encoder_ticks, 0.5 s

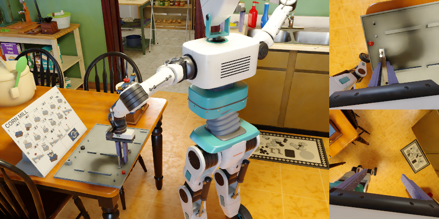R joints -9 128 31 100 -49 99 -152, 364 -355 1215, 0 0 -100, 0 -100 0, 128. L joints 82 122 -125 125 67 -54 144, 133 492 782, 0 0 -100, 71 70 0, 17. Torso joints 391. Base. Camera -1022 916 1732, 76 -43 -49, -51 -86 -3
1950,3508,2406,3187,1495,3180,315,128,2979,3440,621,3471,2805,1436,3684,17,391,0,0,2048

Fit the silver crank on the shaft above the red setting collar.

1950,3508,2406,3187,1495,3180,314,128,2958,3450,764,3551,2868,1326,3593,0,391,0,0,2048
